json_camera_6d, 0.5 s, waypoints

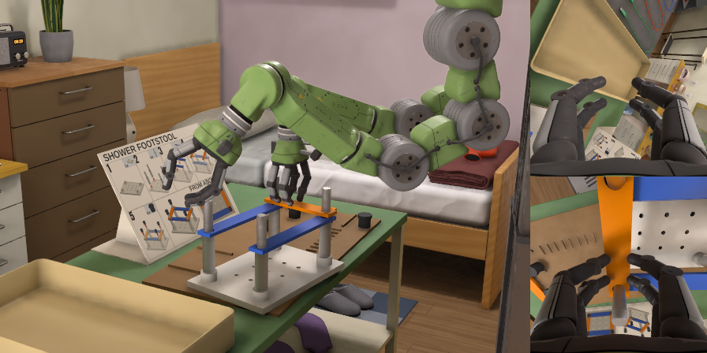R 59 51 1828, -1 96 29, -62 22 -75, 22, tips 19 -18 145, 18 20 145, -18 20 145, -18 -21 145. L -159 25 1392, -64 76 10, -76 -60 -23, 35, tips 18 26 147, 18 -26 147, -18 -26 146, -18 25 146. Base. Camera 741, 1 -96 -29
{"right": {"position": [0.059, 0.051, 1.828], "rotation": [0.785, 0.184, -0.592, -0.620, 0.224, -0.752], "gripper": 0.022, "thumb": [0.019, -0.018, 0.145], "index": [0.018, 0.020, 0.145], "middle": [-0.018, 0.020, 0.145], "ring": [-0.018, -0.021, 0.145]}, "left": {"position": [-0.159, 0.025, 1.392], "rotation": [0.117, 0.225, -0.967, -0.762, -0.605, -0.233], "gripper": 0.035, "thumb": [0.018, 0.026, 0.147], "index": [0.018, -0.026, 0.147], "middle": [-0.018, -0.026, 0.146], "ring": [-0.018, 0.025, 0.146]}, "base": [0.000, 0.000, 0.000]}

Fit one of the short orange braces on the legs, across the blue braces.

{"right": {"position": [0.059, 0.055, 1.829], "rotation": [0.786, 0.180, -0.591, -0.618, 0.217, -0.756], "gripper": 0.033, "thumb": [0.019, -0.028, 0.147], "index": [0.018, 0.029, 0.146], "middle": [-0.018, 0.029, 0.146], "ring": [-0.018, -0.028, 0.146]}, "left": {"position": [-0.159, 0.024, 1.392], "rotation": [0.118, 0.225, -0.967, -0.761, -0.605, -0.233], "gripper": 0.036, "thumb": [0.018, 0.026, 0.147], "index": [0.018, -0.026, 0.146], "middle": [-0.018, -0.026, 0.147], "ring": [-0.018, 0.025, 0.147]}, "base": [0.000, 0.000, 0.000]}
